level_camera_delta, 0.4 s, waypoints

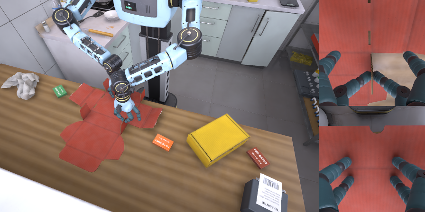R -209 713 628, 0 100 0, 93 0 -37, 64, tips 19 -40 131, 19 40 131, -19 40 131, -19 -40 131. L -150 673 453, -2 100 -7, 93 0 -37, 100, tips 19 58 131, 19 -58 131, -19 -6 127, -19 8 128. Base. Camera 730, 1 79 62, 100 -1 0

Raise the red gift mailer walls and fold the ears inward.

R500512500500500499499t501503501i500503501m500503501r500501500 L505500520500500500501t500500500i500499500m500514492r500486492 B500500500
